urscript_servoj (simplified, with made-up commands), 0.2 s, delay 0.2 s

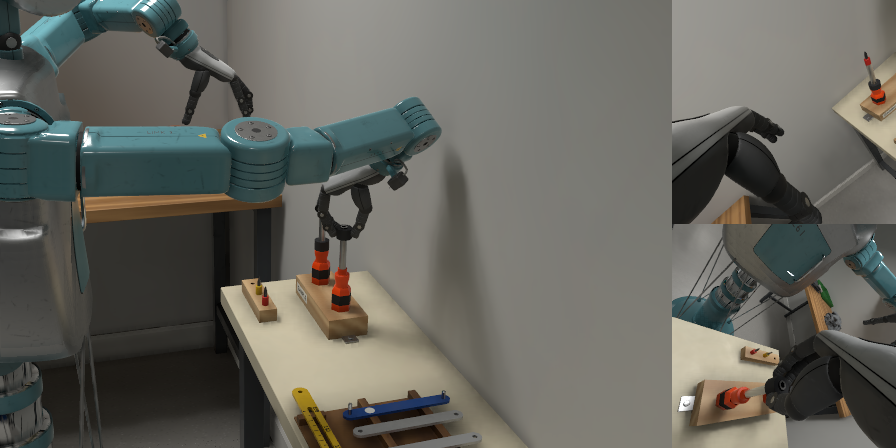R joints 93 10 -76 33 115 -103 -118, 560 -105 182, 10 16 -98, -79 61 2, 19, tips 15 31 124, 24 65 125, 6 65 125. L joints 126 67 -97 135 78 -82 69, 420 246 292, 0 0 -100, -100 0 0, 96, tips 15 12 123, 21 -106 124, 4 -106 125. Torso joints 320. Base. Camera 91 -1351 705, 32 88 -36, 94 -33 3
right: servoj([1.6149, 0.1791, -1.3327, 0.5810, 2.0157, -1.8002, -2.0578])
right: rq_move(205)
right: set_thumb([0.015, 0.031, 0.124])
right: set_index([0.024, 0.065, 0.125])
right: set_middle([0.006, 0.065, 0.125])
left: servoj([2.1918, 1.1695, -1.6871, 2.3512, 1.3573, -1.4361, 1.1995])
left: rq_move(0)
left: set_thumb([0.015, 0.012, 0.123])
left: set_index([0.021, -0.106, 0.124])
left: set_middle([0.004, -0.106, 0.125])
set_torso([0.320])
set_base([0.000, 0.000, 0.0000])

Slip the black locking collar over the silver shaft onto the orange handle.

right: servoj([1.5777, 0.1734, -1.3335, 0.5683, 1.9955, -1.7751, -2.0873])
right: rq_move(244)
right: set_thumb([0.015, 0.038, 0.123])
right: set_index([0.024, 0.062, 0.125])
right: set_middle([0.006, 0.062, 0.123])
set_base([0.000, 0.000, -0.0001])
